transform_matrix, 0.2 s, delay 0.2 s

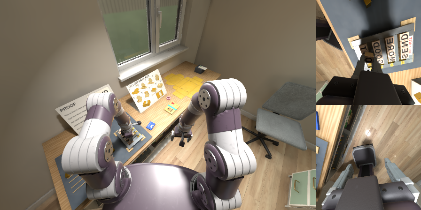R 330 -117 179, 0 0 -100, 0 -100 0, 94. L 359 240 90, -2 0 -100, 92 39 -1, 24. Base. Camera 21 7 852, 67 5 -74, 8 -100 0
right matrix: 1.000 0.000 -0.002 0.330 0.000 -1.000 -0.001 -0.117 -0.002 0.001 -1.000 0.179; gripper: 0.094
left matrix: -0.390 0.921 -0.016 0.359 0.921 0.390 0.005 0.240 0.011 -0.013 -1.000 0.090; gripper: 0.024
base: 0.000 0.000 0.000

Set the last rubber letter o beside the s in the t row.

right matrix: 1.000 0.000 -0.001 0.330 0.000 -1.000 0.000 -0.117 -0.001 0.000 -1.000 0.179
left matrix: -0.759 0.651 -0.012 0.372 0.651 0.759 0.003 0.220 0.011 -0.006 -1.000 0.085; gripper: 0.012
